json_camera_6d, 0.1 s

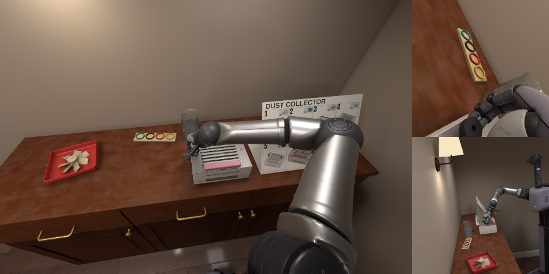R -47 59 670, 0 70 72, -53 -61 59, 18, tips 13 23 105, 20 55 105, 5 53 105, -9 36 47. Base. Head -33 46. Camera 1485, 0 -70 -72
{"arm": {"position": [-0.047, 0.059, 0.670], "rotation": [-0.848, 0.380, -0.369, -0.530, -0.608, 0.591], "gripper": 0.018, "thumb": [0.013, 0.023, 0.105], "index": [0.020, 0.055, 0.105], "middle": [0.005, 0.053, 0.105], "ring": [-0.009, 0.036, 0.047]}, "base": [0.000, 0.000, 0.000], "head": [-0.585, 0.798]}

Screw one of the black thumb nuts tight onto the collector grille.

{"arm": {"position": [-0.047, 0.063, 0.674], "rotation": [-0.848, 0.380, -0.368, -0.529, -0.607, 0.593], "gripper": 0.004, "thumb": [0.014, 0.039, 0.100], "index": [0.018, 0.047, 0.103], "middle": [0.005, 0.047, 0.103], "ring": [-0.009, 0.036, 0.047]}, "base": [0.000, 0.000, 0.000], "head": [-0.584, 0.798]}
